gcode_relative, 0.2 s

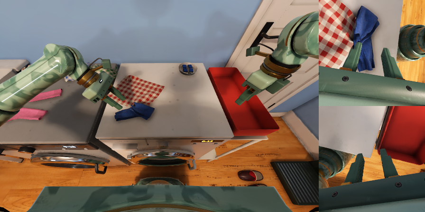R 412 -305 996, 1 1 -100, 48 -88 0, 32. L 434 159 949, -11 -56 -82, -99 5 10, 40. Base. Head 0 54. Camera 167 0 1295, 58 0 -81, 0 -100 0

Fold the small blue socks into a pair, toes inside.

T2 G91 G1 X-2.9 Y5.9 Z-4.0 A-0.4 B-0.7 C3.1 S40.2
